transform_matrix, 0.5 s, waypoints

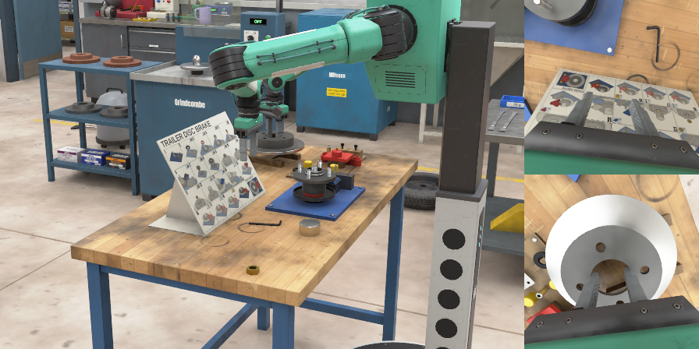R 627 -344 105, 0 -1 -100, 91 -42 0, 39. L 509 139 173, 0 0 -100, 1 100 0, 60. Base. Camera -407 2125 806, 38 -87 -30, -92 -40 0
right matrix: 0.419 0.908 -0.001 0.627 0.908 -0.419 -0.008 -0.344 -0.008 0.003 -1.000 0.105; gripper: 0.039
left matrix: -1.000 0.007 0.004 0.509 0.007 1.000 0.004 0.139 -0.004 0.004 -1.000 0.173; gripper: 0.060
base: 0.000 0.000 0.000

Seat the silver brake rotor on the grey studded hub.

right matrix: 0.608 0.794 0.002 0.564 0.794 -0.608 -0.005 -0.264 -0.003 0.004 -1.000 0.141; gripper: 0.062
left matrix: -1.000 0.007 0.004 0.509 0.007 1.000 0.003 0.139 -0.004 0.003 -1.000 0.172
